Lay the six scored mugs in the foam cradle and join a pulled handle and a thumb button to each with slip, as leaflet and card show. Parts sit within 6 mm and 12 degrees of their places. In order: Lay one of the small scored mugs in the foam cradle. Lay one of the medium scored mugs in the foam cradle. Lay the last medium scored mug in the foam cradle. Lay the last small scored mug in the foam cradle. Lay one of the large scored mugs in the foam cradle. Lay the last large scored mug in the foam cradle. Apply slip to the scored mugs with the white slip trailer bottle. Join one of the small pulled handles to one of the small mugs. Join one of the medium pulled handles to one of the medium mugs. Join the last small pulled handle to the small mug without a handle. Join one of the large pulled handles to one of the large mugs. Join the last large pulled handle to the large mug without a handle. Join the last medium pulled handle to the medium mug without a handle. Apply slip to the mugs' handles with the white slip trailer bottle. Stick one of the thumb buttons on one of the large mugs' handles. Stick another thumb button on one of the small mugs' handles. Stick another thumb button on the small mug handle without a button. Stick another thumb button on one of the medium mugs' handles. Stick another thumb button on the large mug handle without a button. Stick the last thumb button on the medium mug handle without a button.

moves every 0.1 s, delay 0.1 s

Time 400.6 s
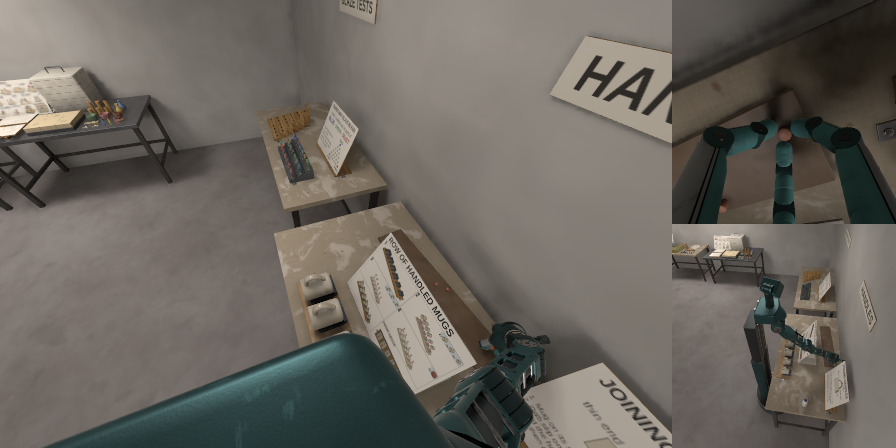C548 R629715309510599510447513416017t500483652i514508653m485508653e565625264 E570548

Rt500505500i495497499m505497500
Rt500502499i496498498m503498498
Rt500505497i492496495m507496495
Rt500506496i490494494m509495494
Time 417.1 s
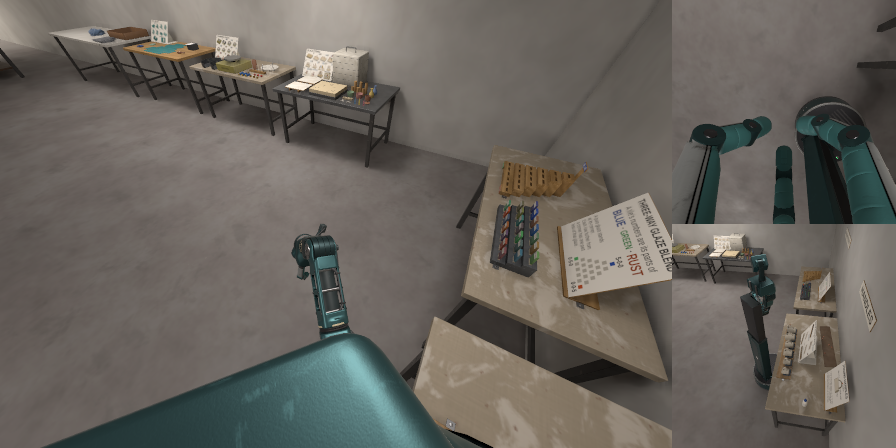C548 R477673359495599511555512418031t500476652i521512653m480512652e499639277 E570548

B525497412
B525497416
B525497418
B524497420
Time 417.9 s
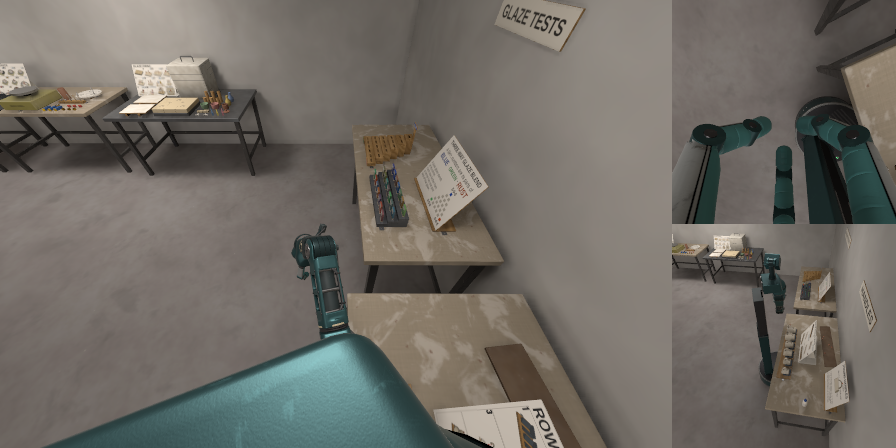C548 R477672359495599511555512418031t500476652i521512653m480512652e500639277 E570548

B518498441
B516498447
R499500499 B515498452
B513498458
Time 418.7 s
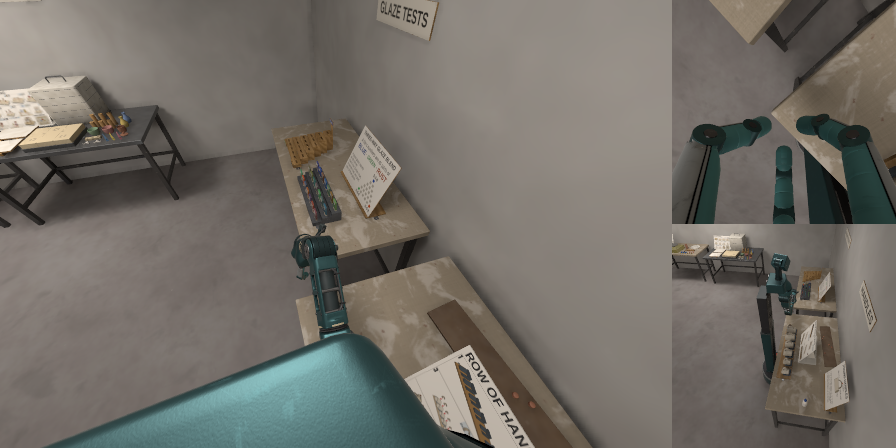C548 R477672359495599511555512418031t500476652i521512653m480512652e501639277 E570548

R499500500 B503499488
B501499494
hold
hold
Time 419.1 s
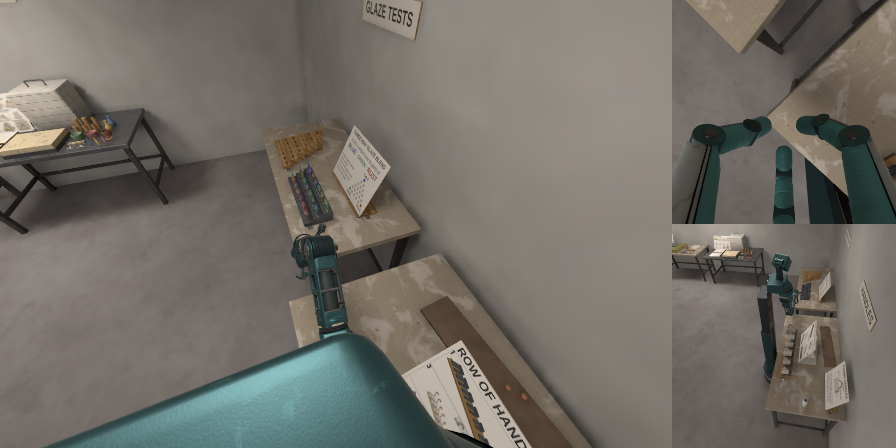C548 R477672359495599511555512418031t500476652i521512653m480512652e502639277 E570548

hold
R500500500
hold
hold
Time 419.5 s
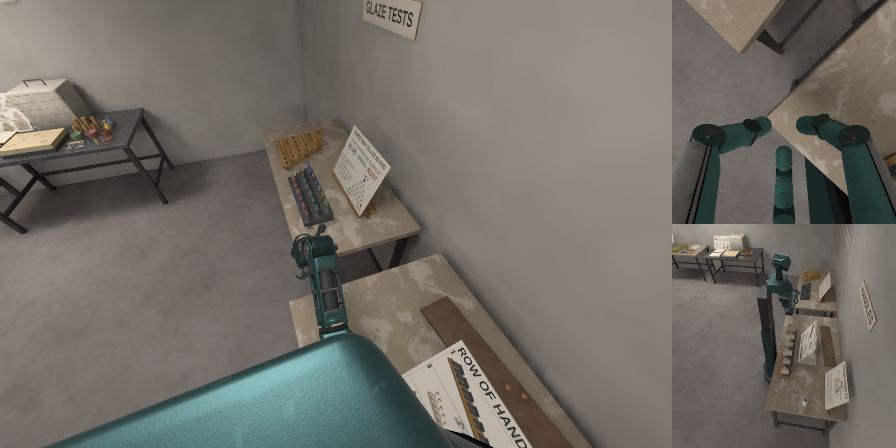C548 R477672359495599511555512418031t500476652i521512653m480512652e502639277 E570548

B500500500 E496500
E481500
E456500
E425500
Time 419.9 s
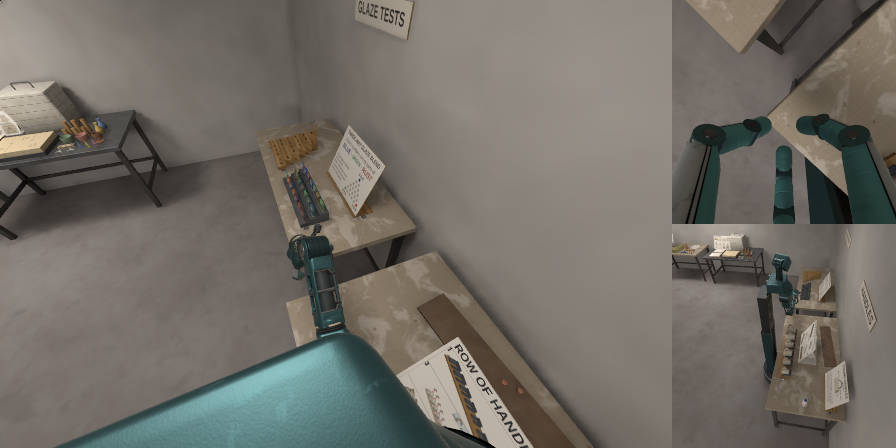C548 R471672358495599511559512420031t500476652i521512653m480512652e500639278 E567548

E395500
E370500
E352500
E342500
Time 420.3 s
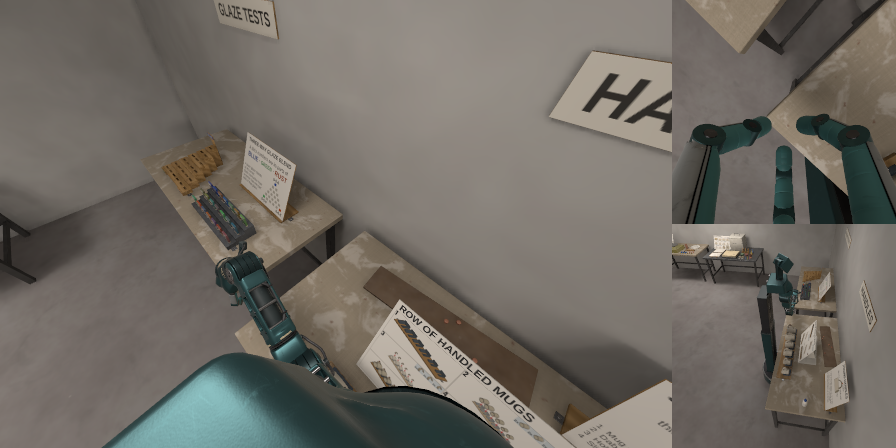C548 R418672333490599508588512455031t500476652i521512653m480512652e480639274 E541548

E340500
E347500
E361500
E382500
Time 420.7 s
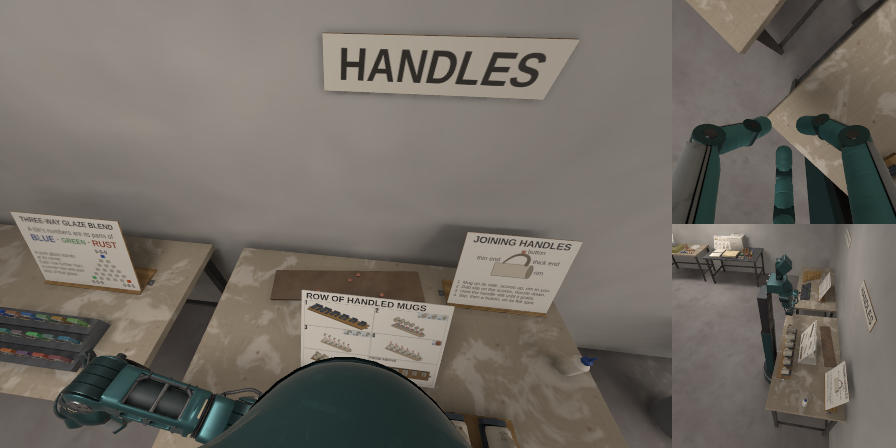C548 R374672259488599500597512521031t500476652i521512653m480512652e459639253 E501548

E409500
E442500
hold
hold
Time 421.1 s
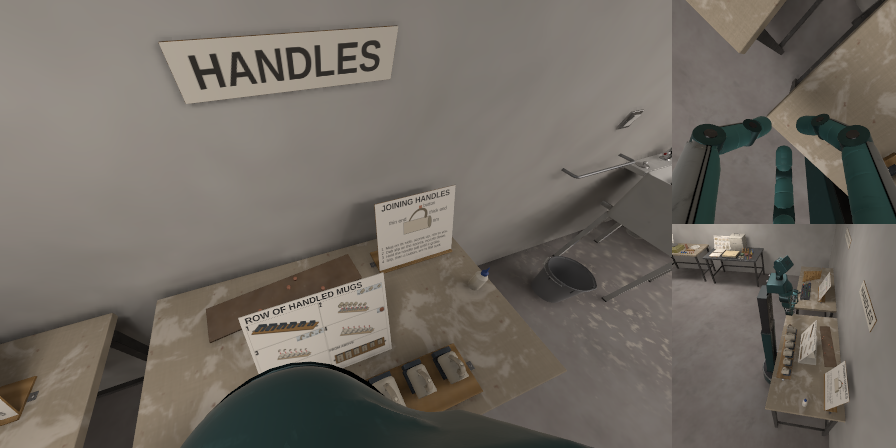C548 R373672210489599495582512556031t500476652i521512653m480512652e455639237 E479548

hold
hold
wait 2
R500500502500499500500
R501504510502495499500
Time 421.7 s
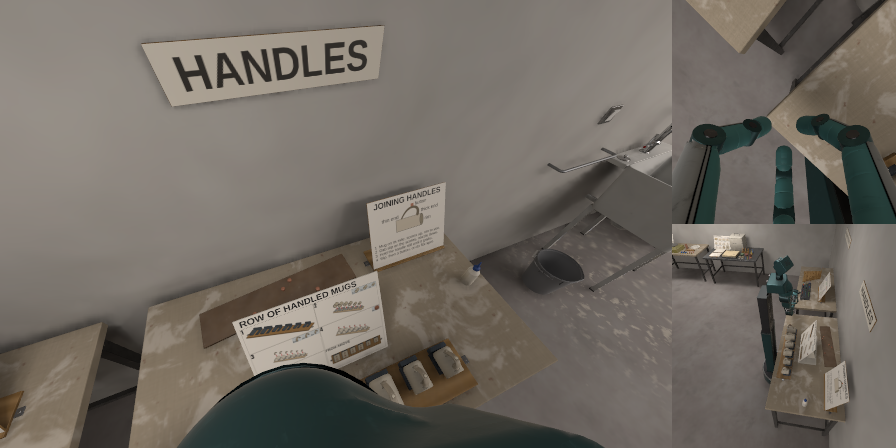C548 R374672207489599495580512558031t500476652i521512653m480512652e455639236 E478548

R502509520505491498500
R504513532507485497500
R505517542508480497500
R507521550509477497500
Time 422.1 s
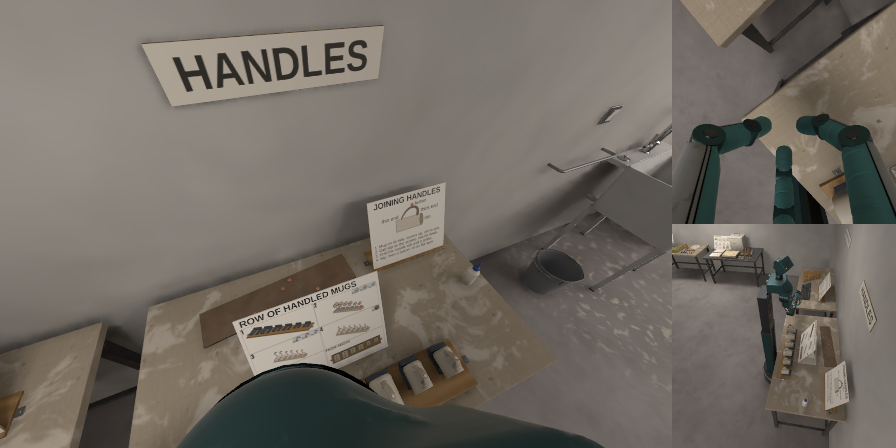C548 R375677219492600501569504572031t500476652i521512653m480512652e454639239 E478548

R509524555510475496500
R510525557509474497500
R510524557508474498500
R512524556507475498500
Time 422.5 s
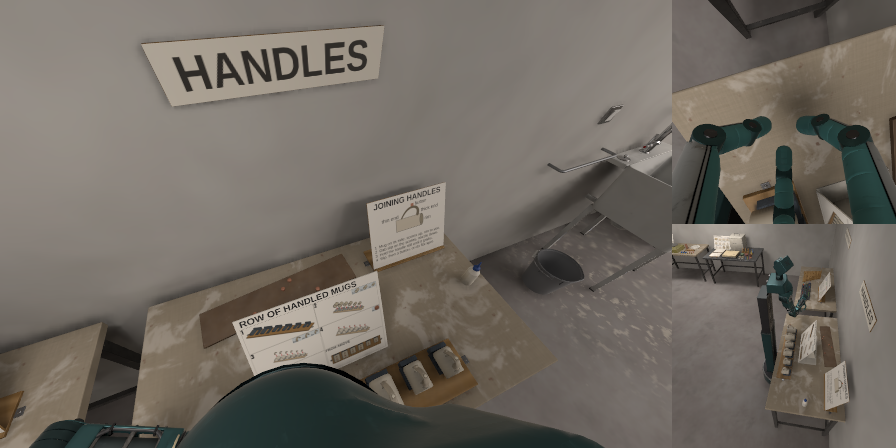C548 R379687243494599512537491592031t500476652i521512653m480512652e454640247 E478548

R513524555506475498500
R513522554505475498500
R513520554504475498500
R514517553504476499500
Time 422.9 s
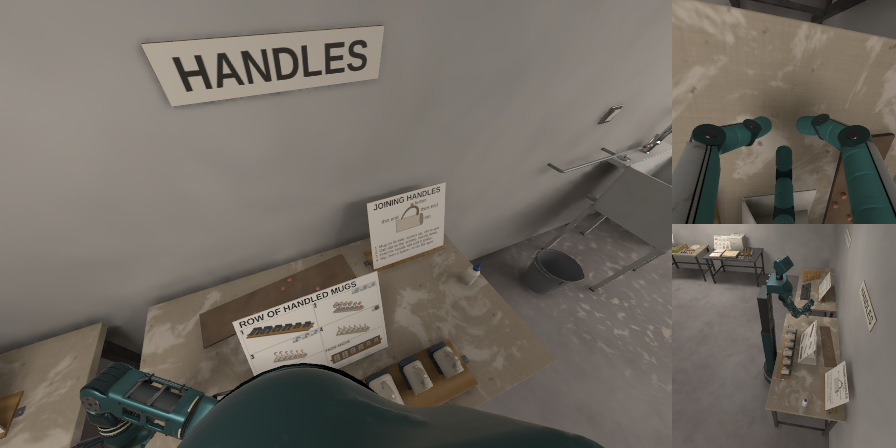C548 R385698267491598517500483598031t500476652i521512653m480512652e454639256 E478548

R514515553503476499500
R514511553503476499500
R515508553503476499500
R517505553503476499500
